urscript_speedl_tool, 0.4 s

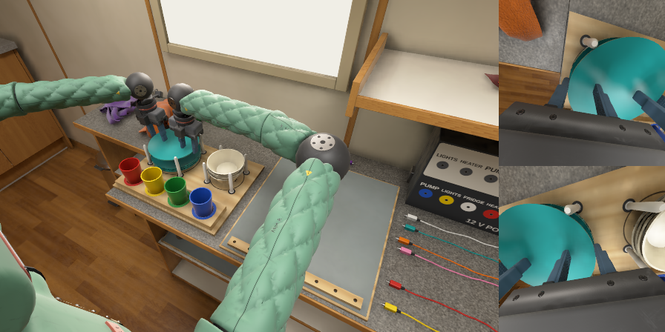R -239 670 806, -7 100 3, 87 8 -49, 44. L -365 670 876, 7 100 -3, 87 -8 -48, 45. Base. Camera 765, -2 69 72, 100 3 0

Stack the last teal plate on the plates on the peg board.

speedl(in_tool([0.000, 0.010, 0.067, 0.00, 0.00, 0.00]), a=5) # right
rq_move(154) # right
speedl(in_tool([0.000, -0.011, 0.068, 0.00, 0.00, 0.00]), a=5) # left
rq_move(153) # left
set_base([0.000, 0.000, 0.000])
